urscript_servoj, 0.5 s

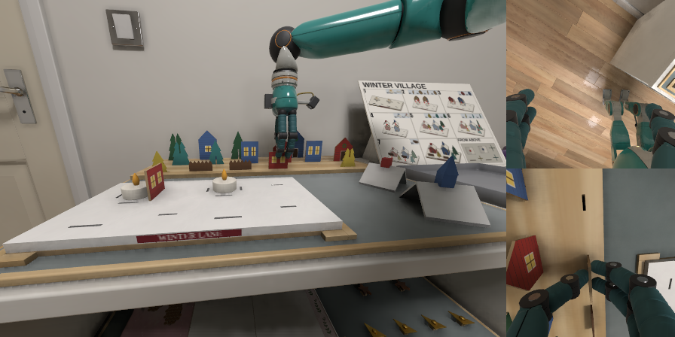R joints 103 94 -71 107 104 -88 -114, 475 -351 63, -6 4 -100, -88 47 8, 0, tips 0 -10 146, 12 8 147, -12 7 147. L joints 129 96 -72 115 -64 104 -38, 423 303 211, 0 0 -100, 0 -100 0, 126, tips 0 75 145, 12 -74 147, -12 -74 147. Torso joints 355. Base. Head -34 14. Camera 168 -53 126, 80 -55 -25, -57 -82 0
servoj([1.8063, 1.6387, -1.2421, 1.8593, 1.8214, -1.5300, -1.9957]) # right
rq_move(254) # right
set_thumb([0.000, -0.010, 0.146]) # right
set_index([0.012, 0.008, 0.147]) # right
set_middle([-0.012, 0.007, 0.147]) # right
servoj([2.2594, 1.6703, -1.2602, 2.0003, -1.1227, 1.8127, -0.6698]) # left
rq_move(0) # left
set_thumb([0.000, 0.075, 0.145]) # left
set_index([0.012, -0.074, 0.147]) # left
set_middle([-0.012, -0.074, 0.147]) # left
set_torso([0.355])
set_base([0.000, 0.000, 0.0000])
set_head([-0.6013, 0.2486])

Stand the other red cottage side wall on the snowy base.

servoj([1.8822, 1.5938, -1.1903, 1.8853, 1.8636, -1.6123, -1.7362]) # right
rq_move(255) # right
set_thumb([0.000, 0.018, 0.127]) # right
set_index([0.012, -0.015, 0.134]) # right
set_middle([-0.012, -0.016, 0.134]) # right
servoj([2.2589, 1.6706, -1.2605, 1.9996, -1.1230, 1.8124, -0.6709]) # left
